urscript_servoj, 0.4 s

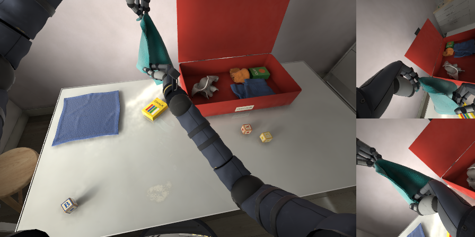R joints 26 -4 -36 86 -20 -27 119, 653 111 262, 48 87 -7, 87 -48 -1, 0, tips 15 36 125, 22 50 126, 4 50 127, -13 47 122, -27 49 109. L joints 89 27 -62 65 78 -66 -2, 719 117 422, 16 -12 -98, -78 59 -20, 0, tips 16 -44 122, 22 -60 126, 4 -53 123, -13 -52 122, -28 -54 109. Torso joints 704. Base. Head 0 54. Camera 124 0 666, 59 0 -81, 0 -100 0
servoj([0.4593, -0.0667, -0.6229, 1.5062, -0.3483, -0.4763, 2.0687]) # right
rq_move(255) # right
set_thumb([0.015, 0.036, 0.125]) # right
set_index([0.022, 0.050, 0.126]) # right
set_middle([0.004, 0.050, 0.127]) # right
set_ring([-0.013, 0.047, 0.122]) # right
set_little([-0.027, 0.049, 0.109]) # right
servoj([1.5519, 0.4726, -1.0765, 1.1392, 1.3618, -1.1587, -0.0336]) # left
rq_move(255) # left
set_thumb([0.016, -0.044, 0.122]) # left
set_index([0.022, -0.060, 0.126]) # left
set_middle([0.004, -0.053, 0.123]) # left
set_ring([-0.013, -0.052, 0.122]) # left
set_little([-0.028, -0.054, 0.109]) # left
set_torso([0.704])
set_base([0.000, 0.000, 0.0000])
set_head([-0.0011, 0.9409])

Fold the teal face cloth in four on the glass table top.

set_thumb([0.018, 0.064, 0.114]) # right
set_index([0.019, 0.035, 0.118]) # right
set_middle([0.005, 0.040, 0.121]) # right
set_thumb([0.018, -0.059, 0.115]) # left
set_index([0.021, -0.046, 0.121]) # left
set_middle([0.004, -0.052, 0.122]) # left
set_little([-0.028, -0.055, 0.109]) # left
set_base([0.000, 0.000, 0.0003])
set_head([-0.0038, 0.9398])
